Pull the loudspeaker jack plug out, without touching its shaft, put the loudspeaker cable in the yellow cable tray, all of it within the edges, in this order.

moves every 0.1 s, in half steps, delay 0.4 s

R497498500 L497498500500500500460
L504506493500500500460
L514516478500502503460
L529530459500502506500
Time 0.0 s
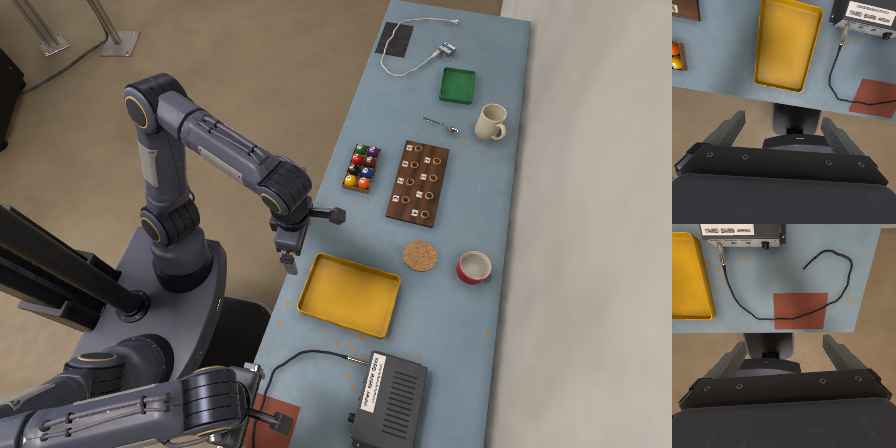C563 R458705255500600500478500402110e382643239 L479702336500600500478500402110e416641383

L541542443499502507460
L549550431499504507460
L551554428499504507471
L554556425498504509500
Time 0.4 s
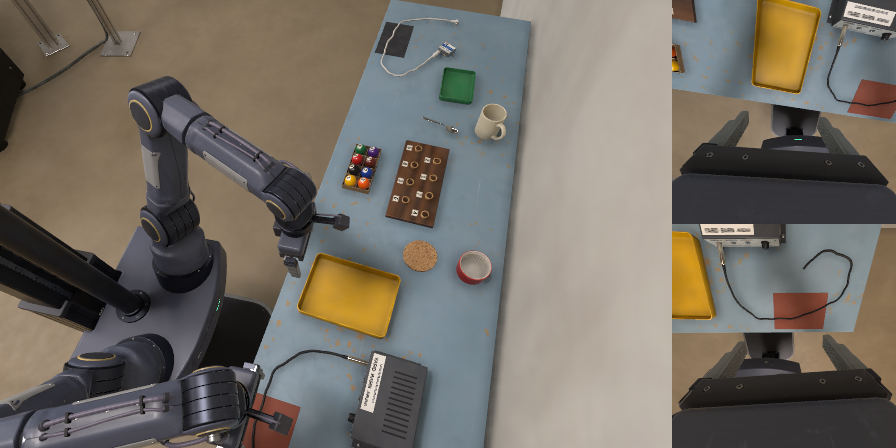C563 R458705255500600500478500402110e382643239 L482706331498600500477500403086e422642379

L554556425498504509500
L552556426499504507500
L552558424499504507500
L551560425498504509500
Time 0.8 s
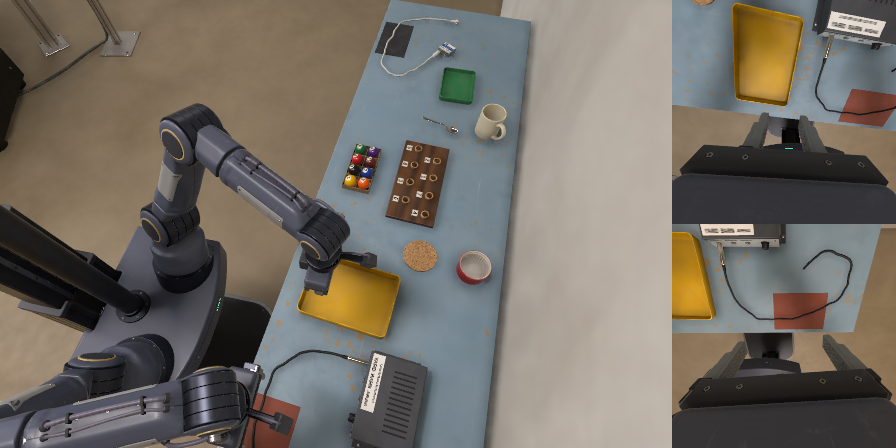C563 R458705255500600500478500402110e382643239 L493717316491600500475498403043e438649364

L549564431498504509500
L539576439
L526588448499502504500
L511596462499502504500
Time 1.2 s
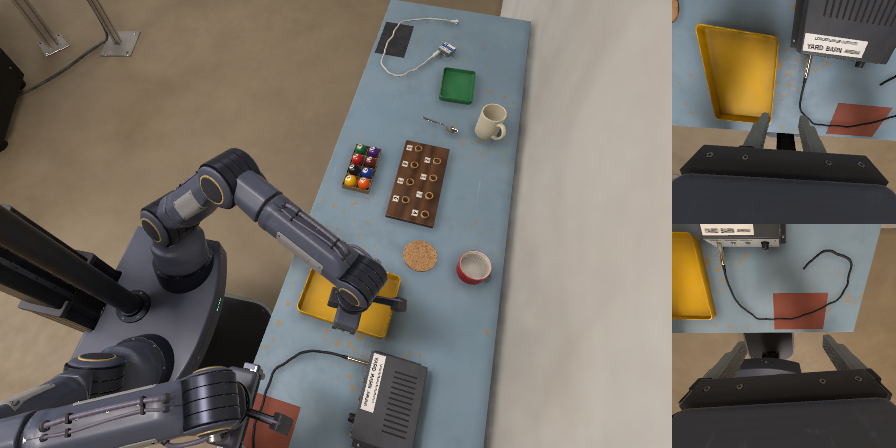C563 R458705255500600500478500402110e381643239 L505730300484599500472496404043e453663348

L501602474
L490592487
L485578495
L486564501
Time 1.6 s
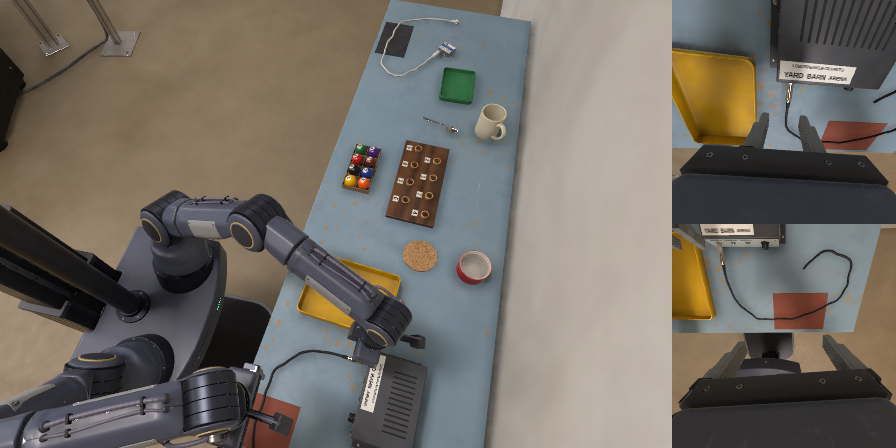C563 R458705255500600500478500402110e381643239 L511748288479598500471494405043e462681336

L487548502
L492530503
hold
L499500502
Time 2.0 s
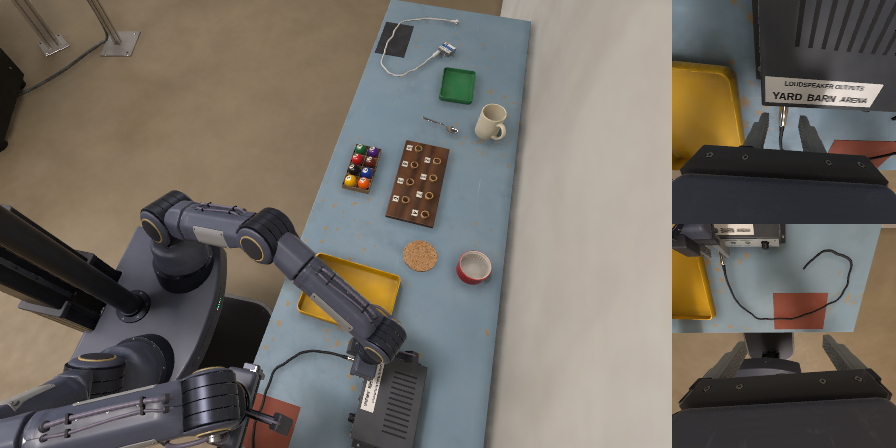C563 R458705255500600500478500402110e381643239 L509766286479598500470494405043e463685335

hold
hold
hold
hold
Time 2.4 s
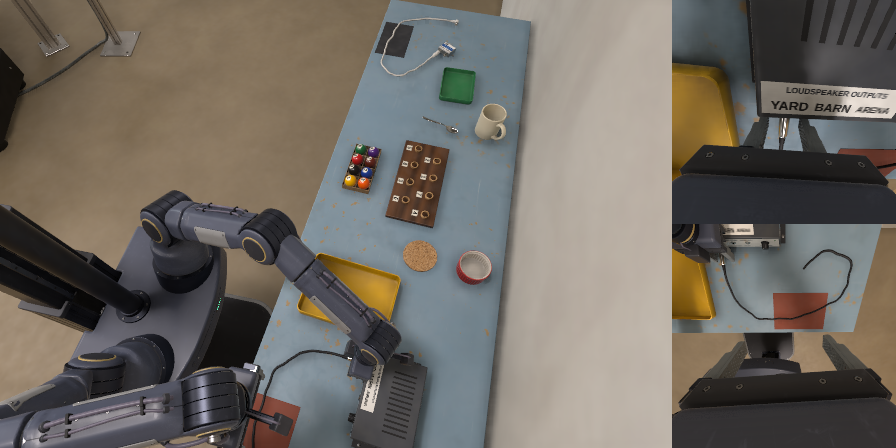C563 R458705255500600500478500402110e381643239 L508770286480598500471494405043e464686335

L497496503
hold
hold
L499500502500500500460
L499500502500500500460
L499498502500500500460
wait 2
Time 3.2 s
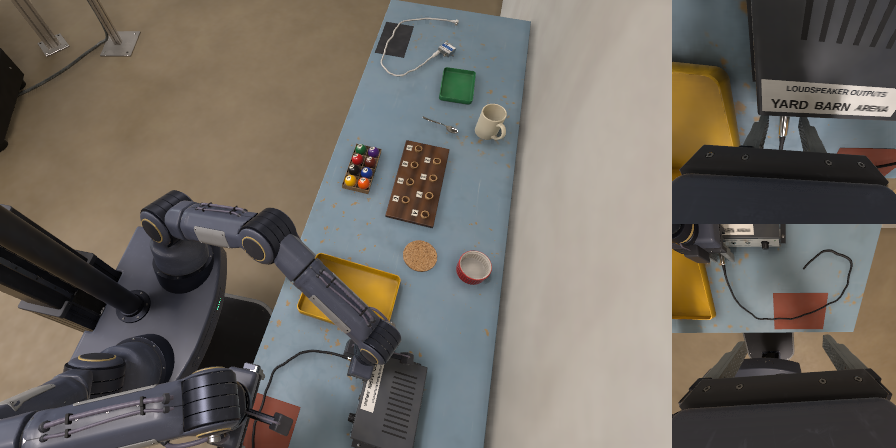C563 R458705255500600500478500402110e381643239 L508770286480598500471494405043e464686335

L497498500500500500469
hold
hold
hold
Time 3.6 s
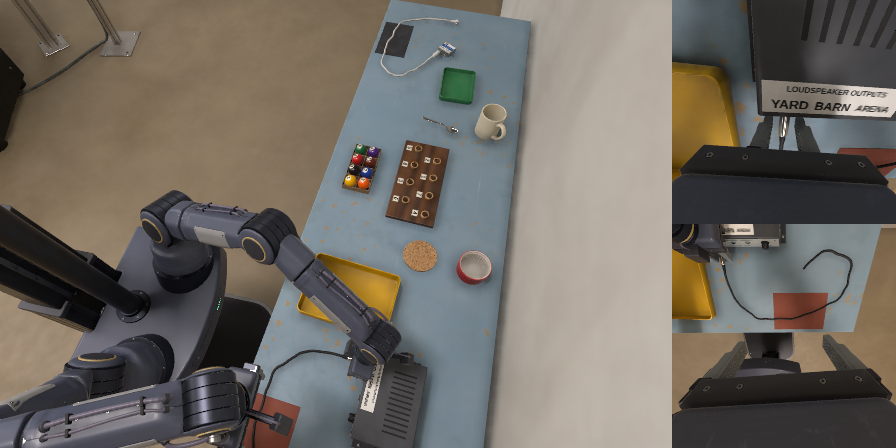C563 R458705255500600500478500402110e381643239 L508770287480598500471494405017e464686335

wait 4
L489498504499502502500
L482498506
L471498509
L464498511
L456498515
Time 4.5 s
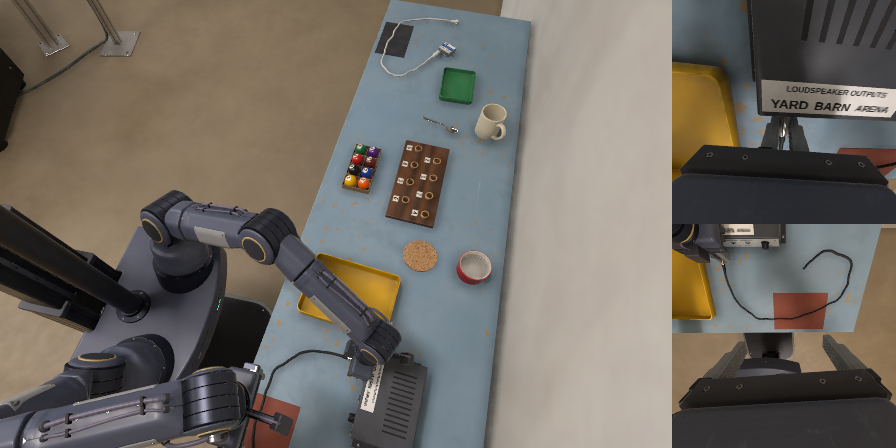C563 R458705255500600500478500402110e381643239 L508770287480598500470494405013e464685335

L456498515
L456490515497502497500
L454478516494504495500
L454452516488510492500
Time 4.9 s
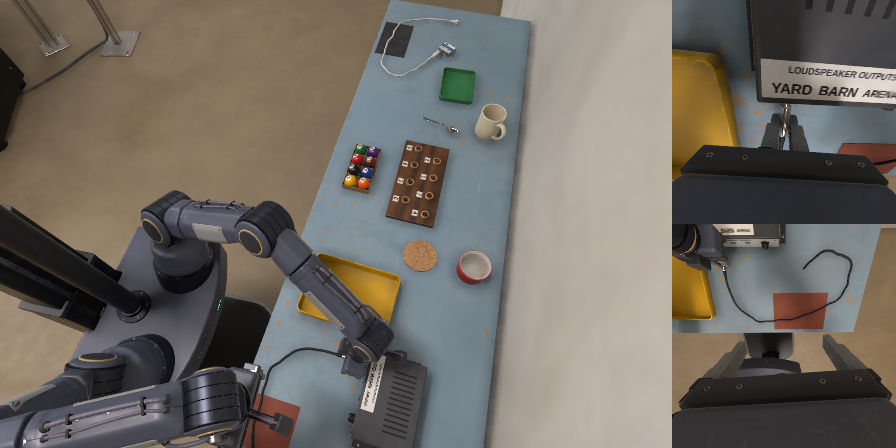C563 R458705255500600500478500402110e381643239 L502770288479598500470493405013e462680338

L459428515484516489500
L464402514479520482500
L467386514475524476500
L471374512474526475500
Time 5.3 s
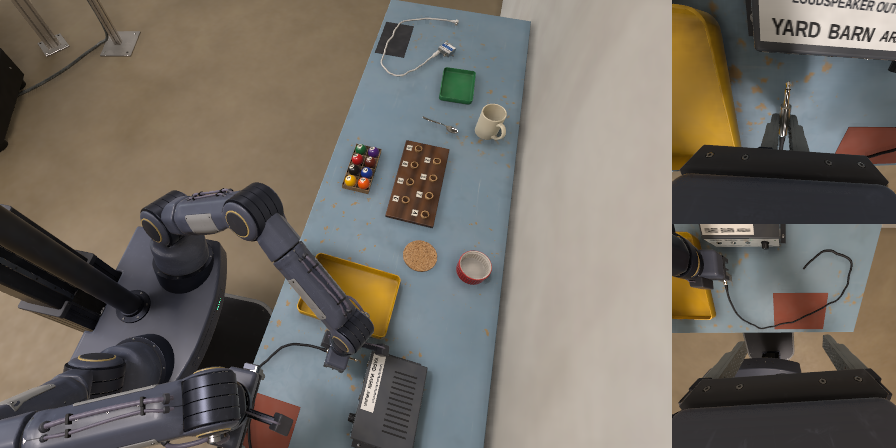C563 R458705255500600500478500402110e381643239 L493765291482598496466490406013e456669344

L474370512474528472500
L478368510475528471500
L482370508478526471500
L486366507478524468500
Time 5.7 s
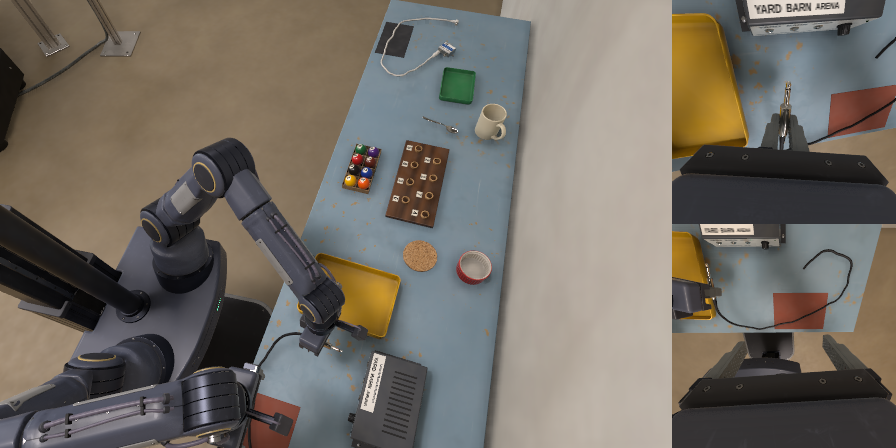C563 R458705255500600500478500402110e382643239 L486742294496598480449481416013e443652361

L486370507478524468500
L489368507479524466500
L493368508482524463500
L493364508483522462500
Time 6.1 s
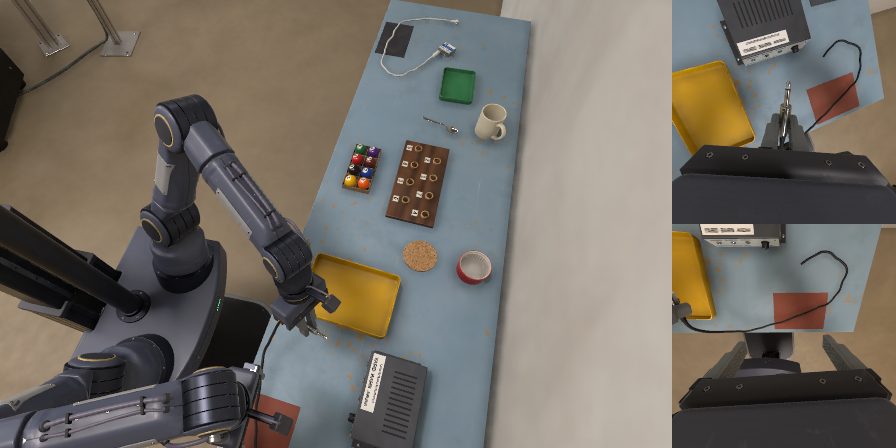C563 R458705255500600500478500402110e382643239 L482714296513592462430482431013e426644377

L495364509483520462500
L498364509484520460500
L501360508485520459500
L504364511485518459500
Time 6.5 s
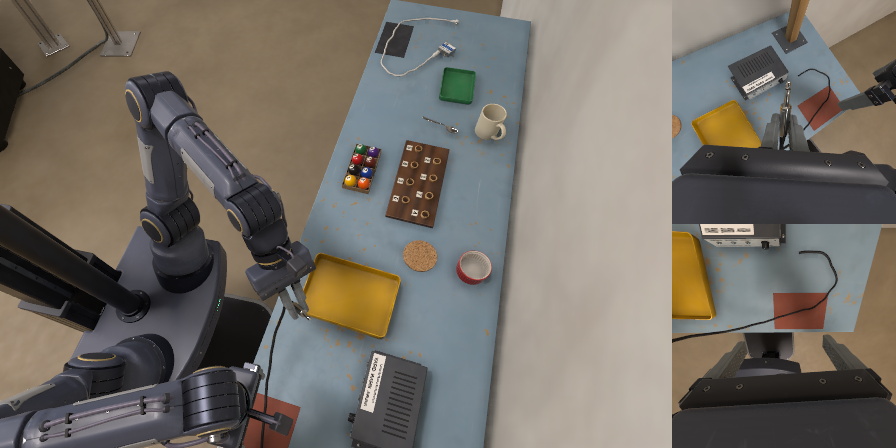C563 R458705255500600500478500402110e382643239 L481686297528580446415494447013e412641388

L505360512485516456500
L507362514485514456500
L510358513487512454500
L516362519488510453500
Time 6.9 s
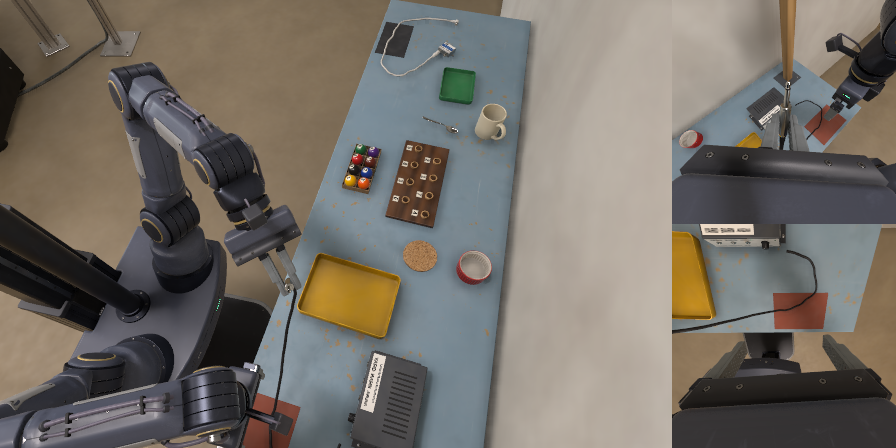C563 R458705255500600500478500402110e382643239 L481657299541563434410515459013e405641392

L519362521489508451500
L525368526489506451500
L529378528489506454500
L535390533490504457500
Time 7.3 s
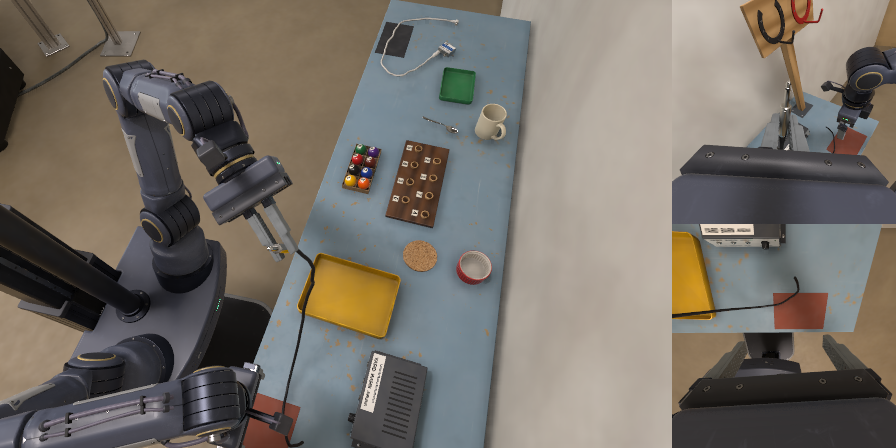C563 R458705255500600500478500402110e382643239 L484628302551541424416541465013e403641393

L535408536492500464500
L540428539493498468500
L540446539494498474500
L538466538494498479500
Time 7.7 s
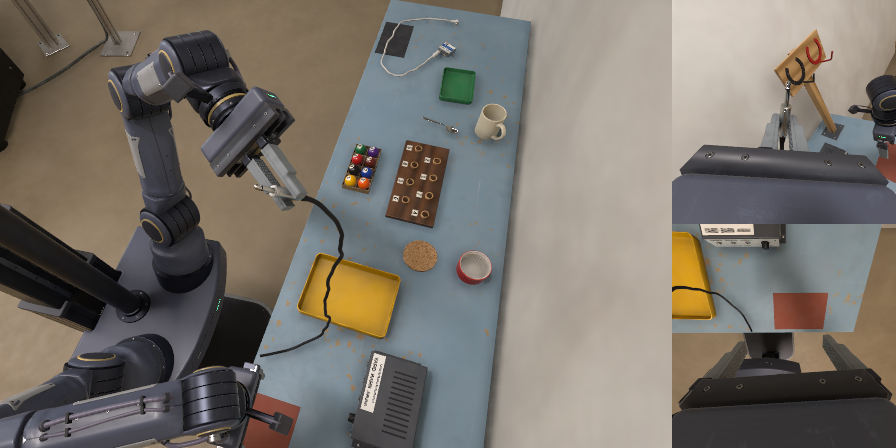C563 R458705255500600500478500402110e382643239 L490602308557517420432564465013e407641391

L532480533496498486500
L526490528498498490500
L519496521498498493500
L509498511
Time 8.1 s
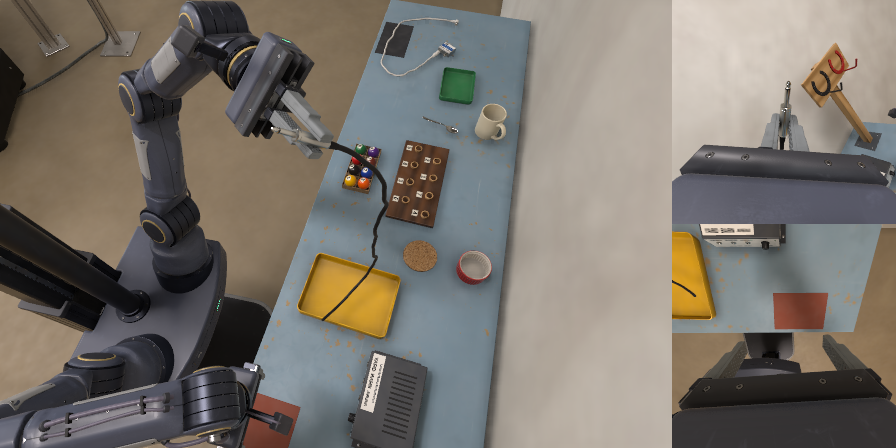C563 R458705255500600500478500402110e382643239 L499590316560502420446574461013e412642390

L500498503
hold
hold
hold
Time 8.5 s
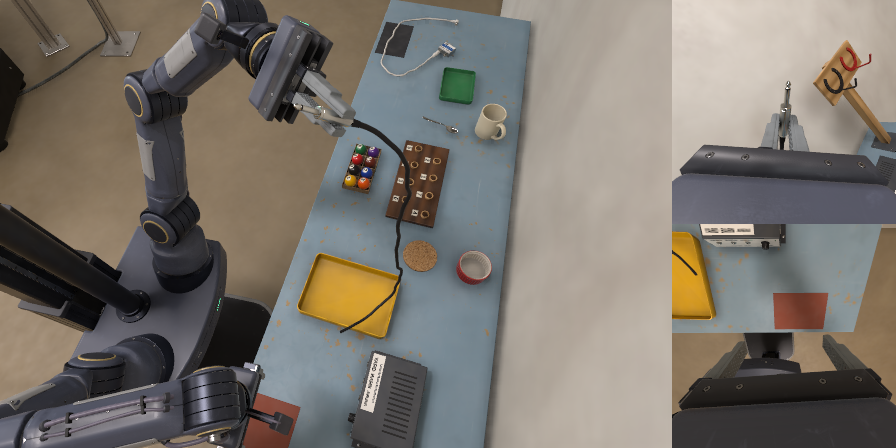C563 R458705255500600500478500402110e382643239 L504589321561498421450576459013e414642390

hold
L496500499
hold
hold
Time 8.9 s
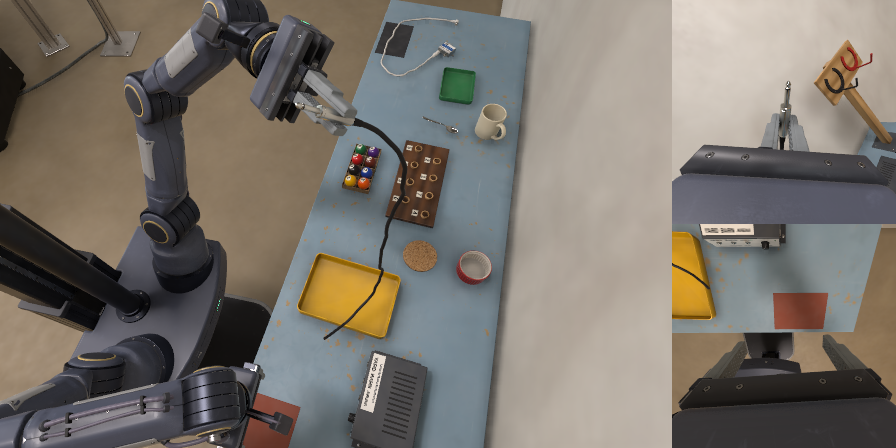C563 R458705255500600500478500402110e382643239 L504589320561498421450576459013e414642390

hold
hold
hold
hold
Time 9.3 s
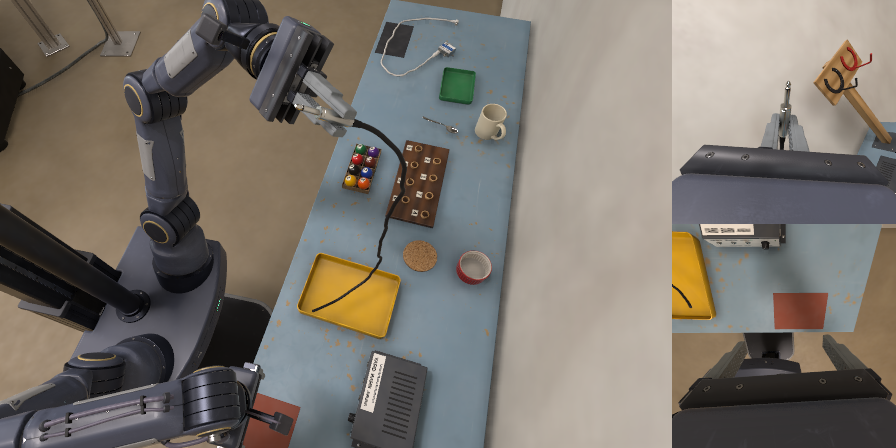C563 R458705255500600500478500402110e382643239 L503589320561498421450576459013e414642390

hold
hold
hold
hold
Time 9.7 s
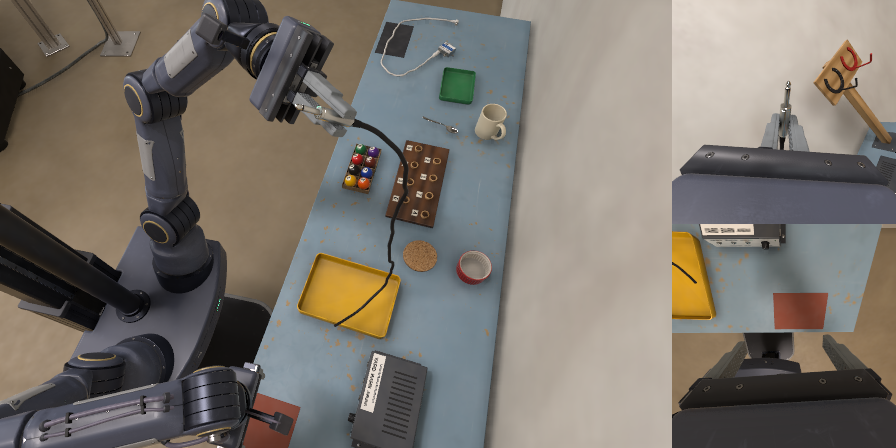C563 R458705255500600500478500402110e382643239 L503589320561498421450576459013e414642390

hold
hold
hold
hold
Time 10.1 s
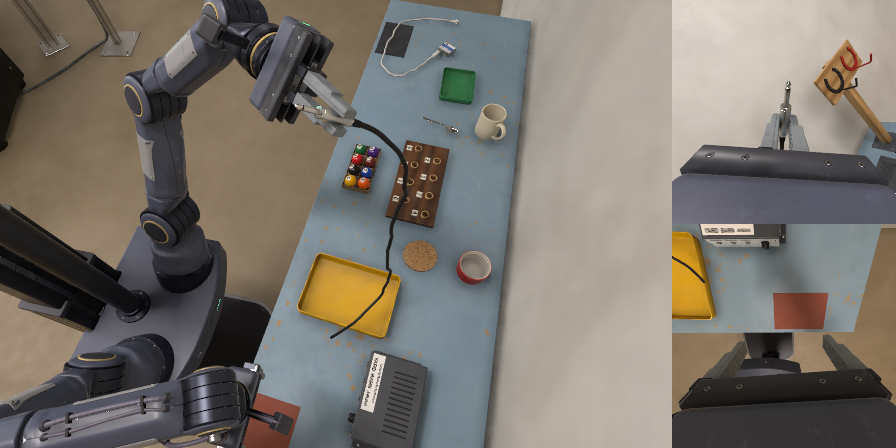C563 R458705255500600500478500402110e382643239 L503589320561498421450576459013e414642390

hold
hold
hold
hold
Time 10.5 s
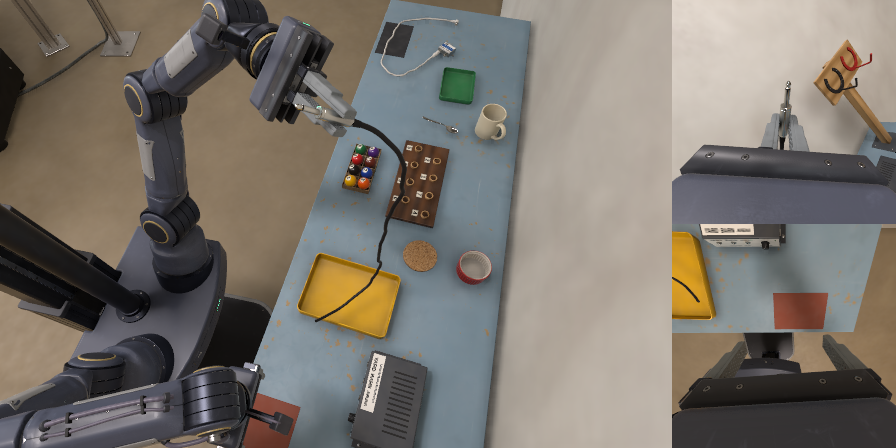C563 R458705255500600500478500402110e382643239 L503589320561498421450576459013e414642390

hold
hold
hold
hold
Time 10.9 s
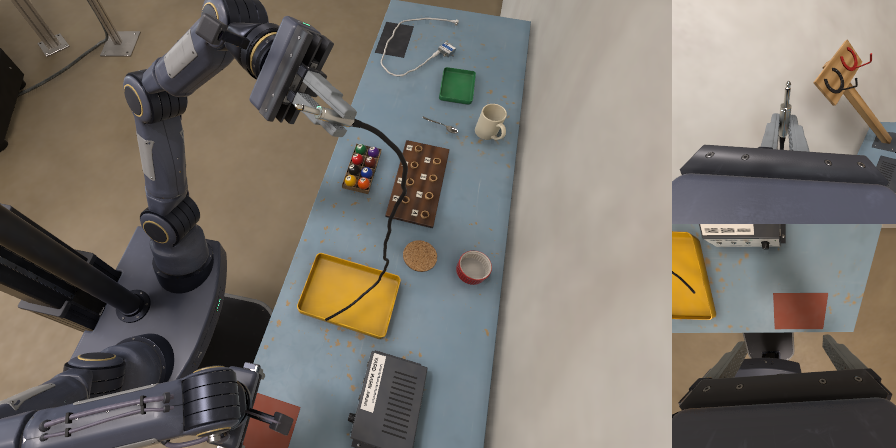C563 R458705255500600500478500402110e382643239 L503589320561498421450576459013e414642390

hold
hold
hold
hold
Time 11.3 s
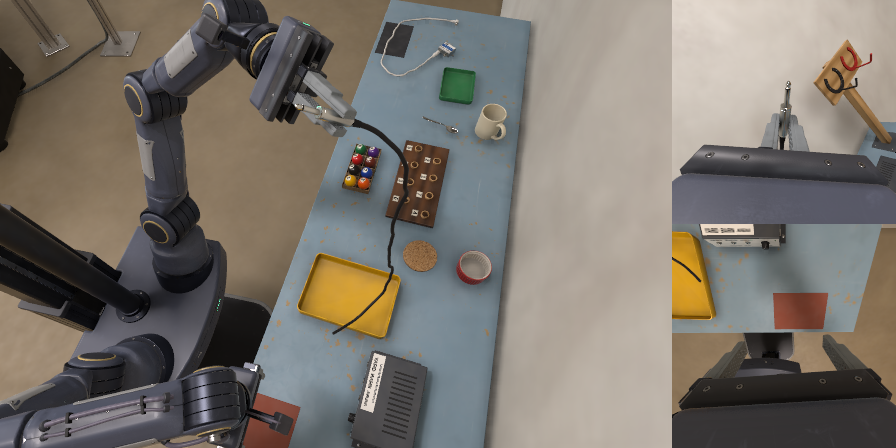C563 R458705255500600500478500402110e382643239 L503589320561498421450576459013e414642390

hold
hold
hold
hold
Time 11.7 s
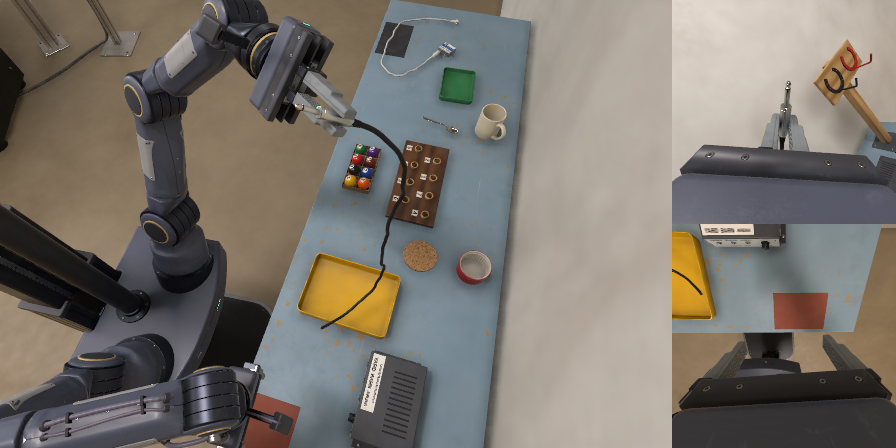C563 R458705255500600500478500402110e382643239 L503589320561498421450576459013e414642390

hold
hold
hold
hold
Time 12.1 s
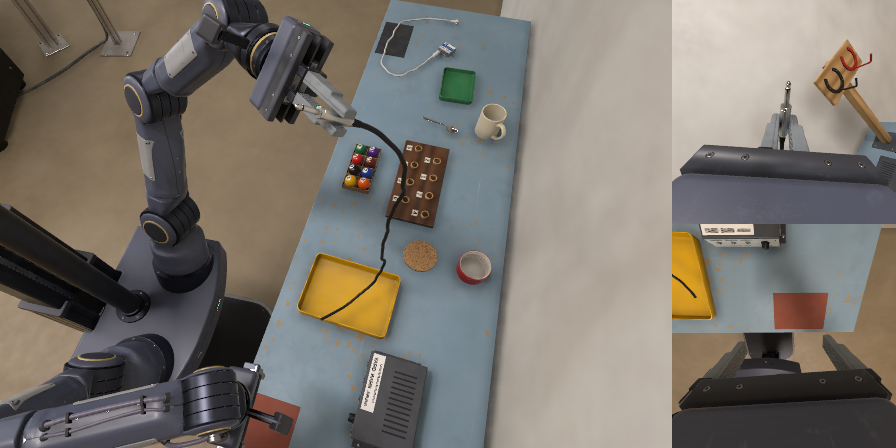C563 R458705255500600500478500402110e382643239 L503589320561498421450576459013e414642390

hold
hold
hold
hold
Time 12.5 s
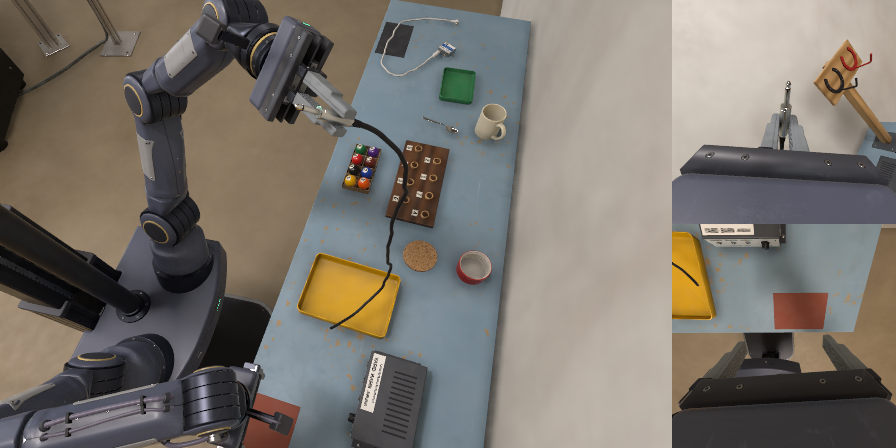C563 R458705255500600500478500402110e382643239 L503589320561498421450576459013e414642390

hold
hold
hold
hold
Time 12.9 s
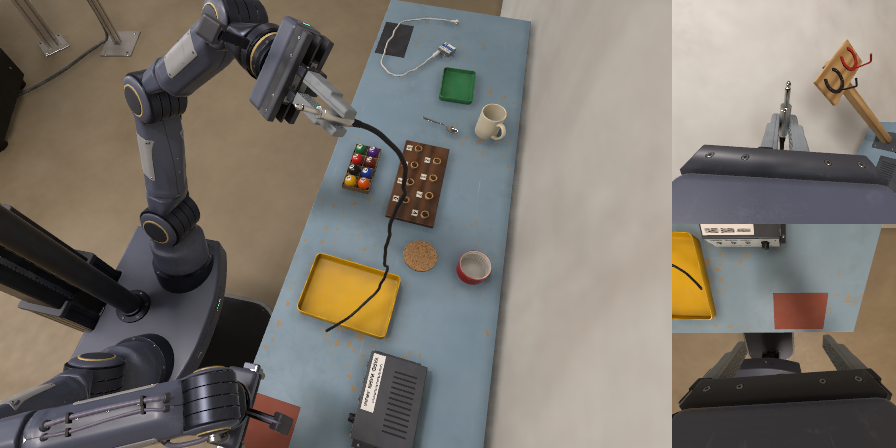C563 R458705255500600500478500402110e382643239 L503589320561498421450576459013e414642390

hold
hold
hold
hold
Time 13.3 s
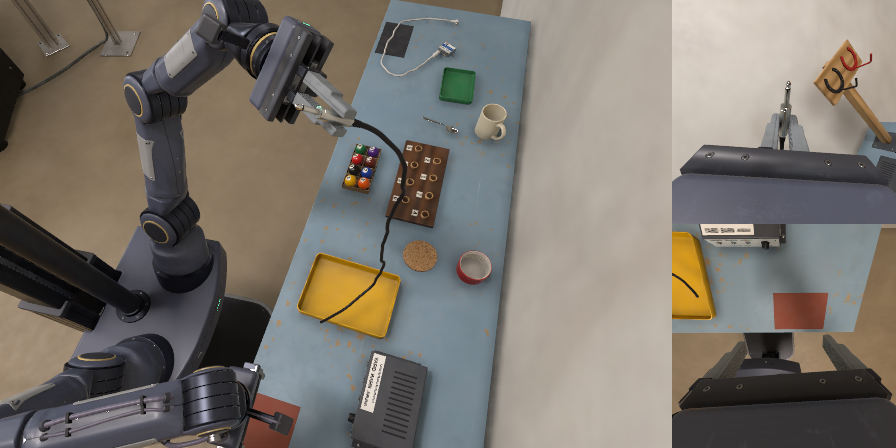C563 R458705255500600500478500402110e382643239 L503589320561498421450576459013e414642390

hold
hold
hold
L510514485495506515500
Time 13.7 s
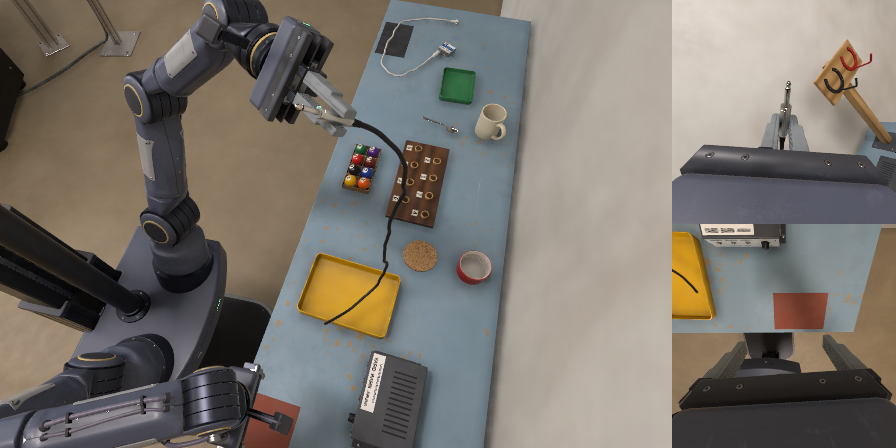C563 R458705255500600500478500402110e382643239 L503589320561498421450576459013e414642390

L523530473491510529500
R500500500 L533544468490510539500
L529550472492506540500
L527558478496502541500
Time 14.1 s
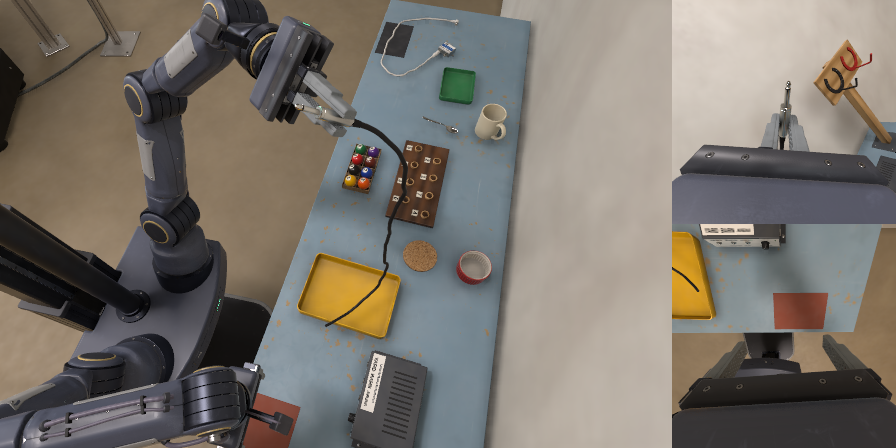C563 R458705255500600500478500402110e382643239 L504590319560500420446574459013e415642389

L525564487499498544500
L524568497503494545500
L520572504506488545500
L513574516509484545500
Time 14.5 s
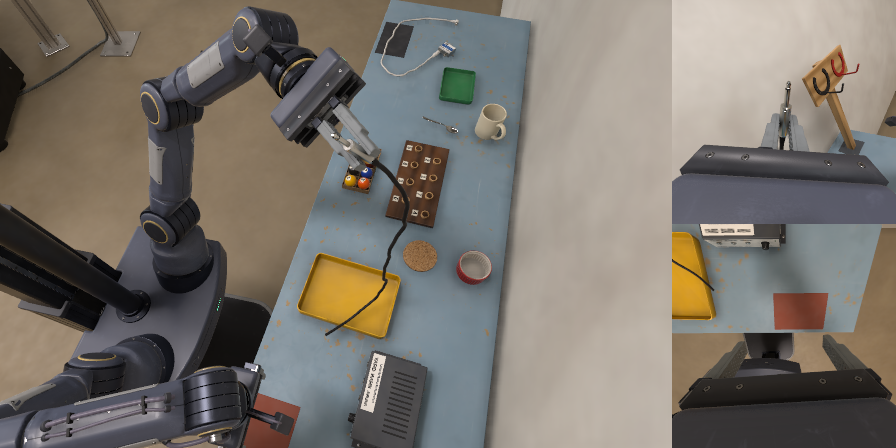C563 R458705255500600500478500402110e382643239 L511601313554512417425552459013e423644385

L505576528513478546500
L499574541518472544500
L491572550519468540500
L485572564521462537500
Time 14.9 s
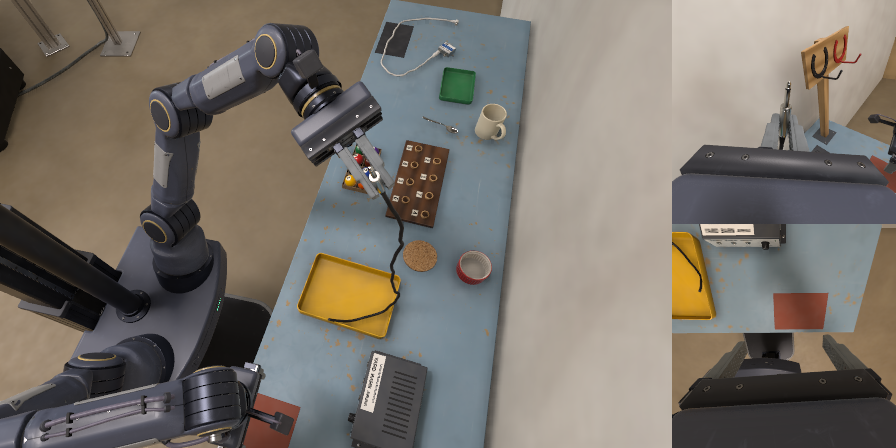C563 R458705255500600500478500402110e382643239 L516617314553533422416527454013e426644382

L480570570523458535500
L475566576522454532500
L471566580522450529500
L465564584519450527500
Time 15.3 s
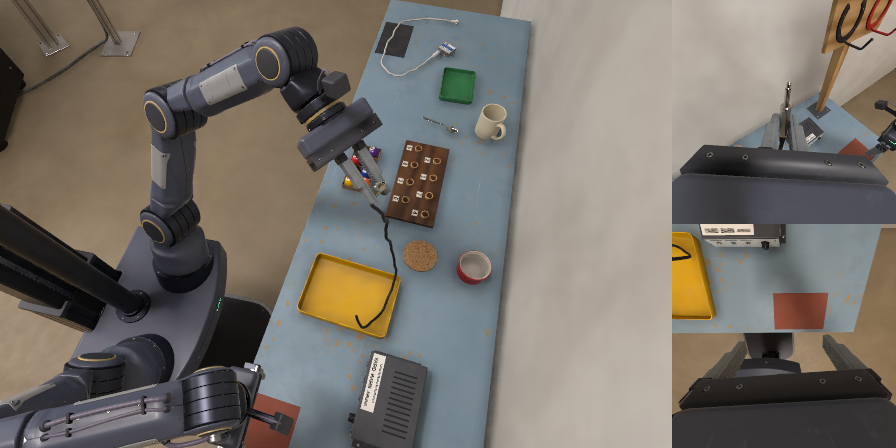C563 R458705255500600500478500402110e382643239 L515633324556558441423509437013e422643382

L464562585516450524500
L463560584512448523500
L462558578509448523500
L463558574505448522500
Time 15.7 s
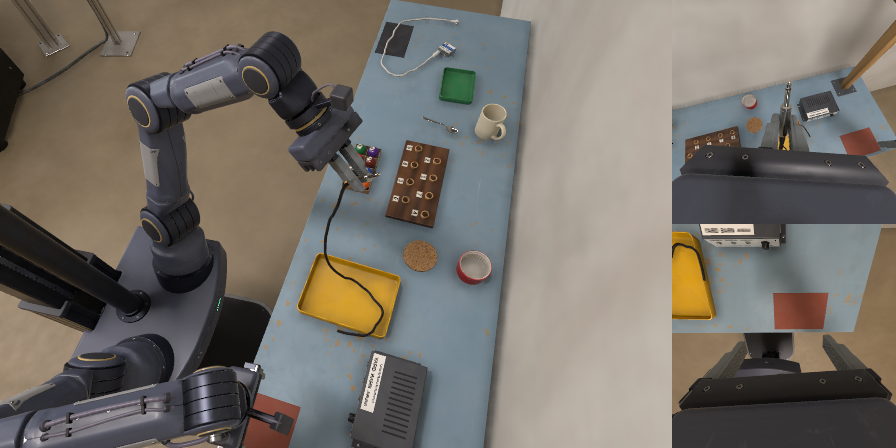C563 R458705255500600500478500402110e382643239 L510647341556577471448506415013e415641385

L463560574502446523500
L464558567497446521500
L466556561496446520500
L469556555494444519500
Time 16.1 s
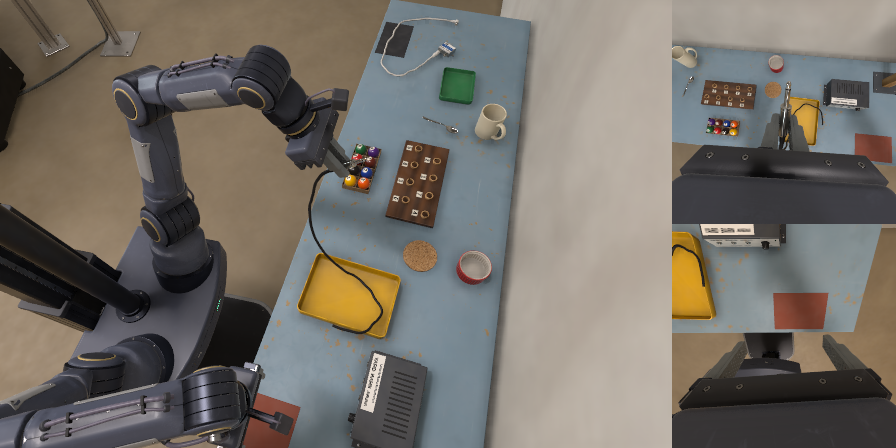C563 R458705255500600500478500402110e382643239 L503660358549587497483506402013e409641389

L470558551493442518500
L476558543491444516500
L480560538491442516500
L487560531492442512500
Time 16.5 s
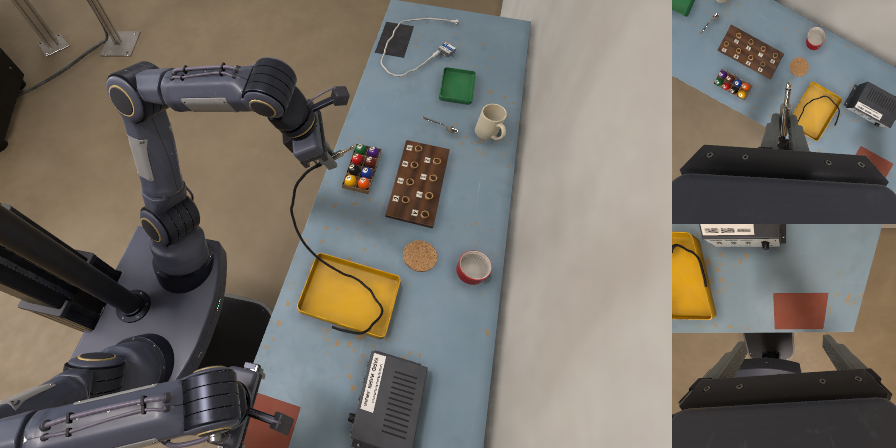C563 R458705255500600500478500402110e382643239 L496673371533594511522504403013e406641391

L492562525492440509500
L496562517492438506500
L499562510493440505500
L507564504493440502500
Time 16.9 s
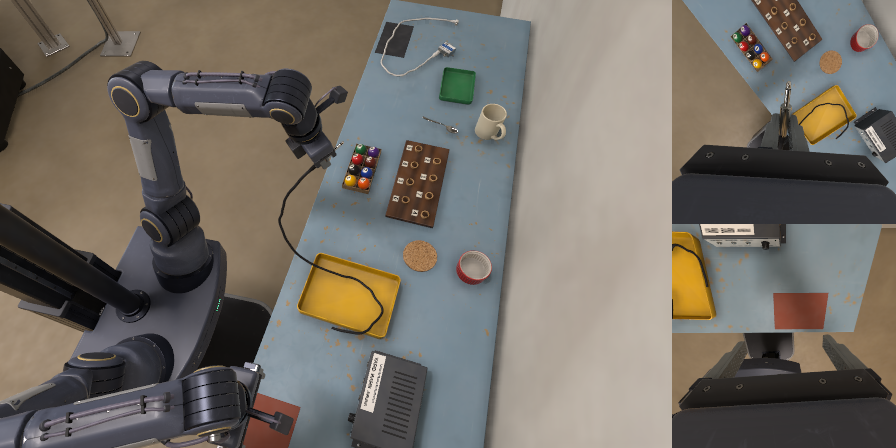C563 R458705255500600500478500402110e382643239 L492686379517597516560503420013e408641391

L513564498492440501500
L515564492490440499500
L517564486490440499500
L523560480489442498500
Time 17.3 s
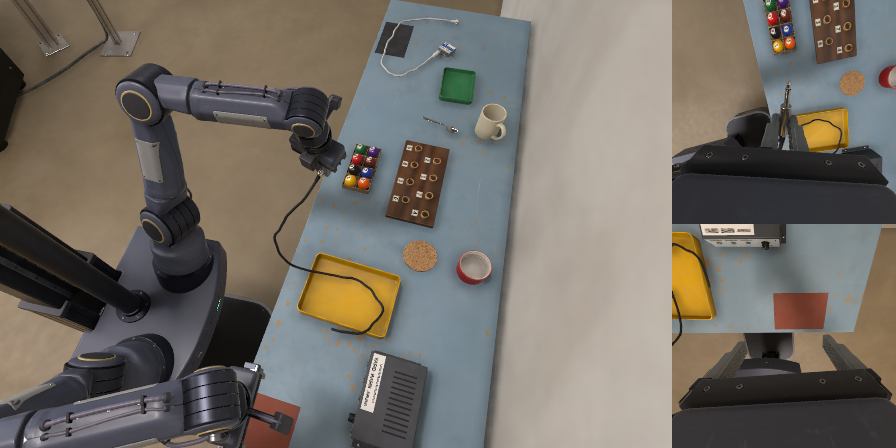C563 R458705255500600500478500402110e382643239 L493700382505599516589503454013e413642388

L528560474487442497500
L530560468485442495500
L533560462483444496500
L532556459483448496500
